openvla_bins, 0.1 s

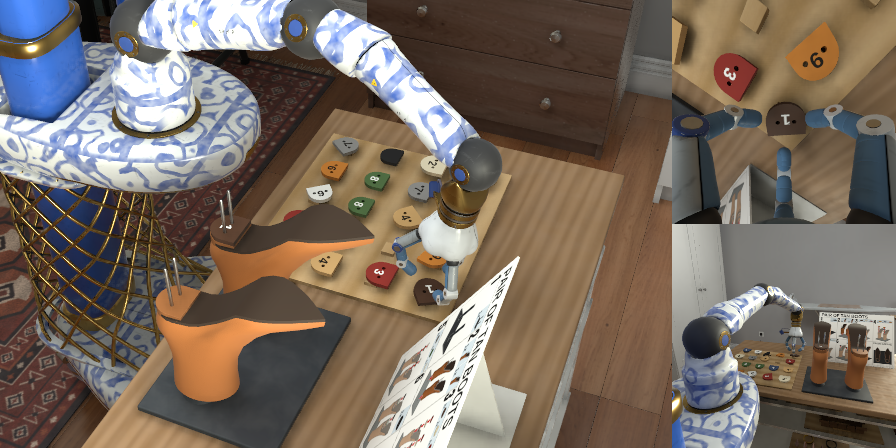R 152 89 1488, -17 68 71, 93 35 -11, 53, tips 0 -35 135, 30 17 136, -30 17 136. Base. Camera 1100, -2 -75 -66

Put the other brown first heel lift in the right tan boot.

127 134 134 130 123 125 95 128 128 128 128 128 128 128 128 128 128 128 128
